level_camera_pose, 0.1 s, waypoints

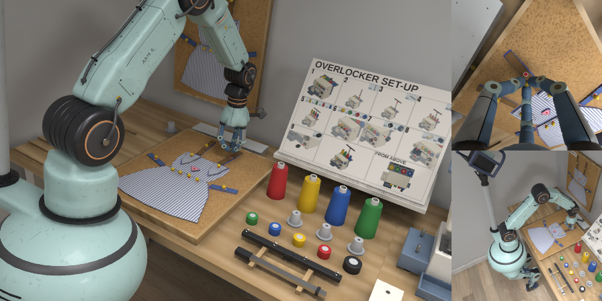R 78 625 1134, 0 100 -1, -30 -1 -95, 6, tips 0 -11 146, 9 5 146, -10 5 146. Base. Camera 668, 5 49 87, 100 -9 0
R519656533500600499470499405006t500500500i500500500m500500500 B500500500

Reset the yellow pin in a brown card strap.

R519654533500600499468499405000t500507496i491494495m509495496
